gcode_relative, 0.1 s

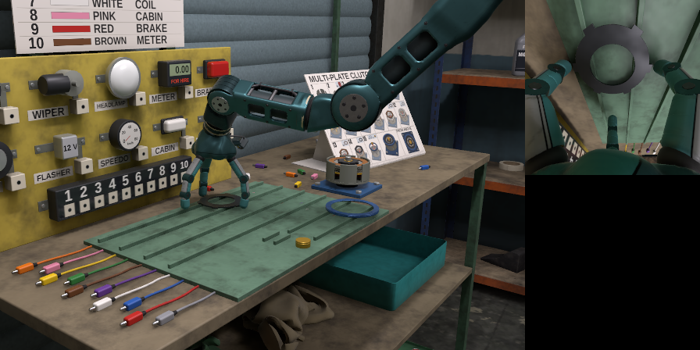R 609 146 31, 1 11 -99, -83 56 5, 131, tips 0 -74 153, 64 37 152, -64 37 153. Base. Camera -205 1055 414, 57 -78 -26, -80 -60 1

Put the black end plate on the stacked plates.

G91 G1 X-0.1 Y-0.1 Z-1.0 A0.0 B0.0 C0.0 S131.2
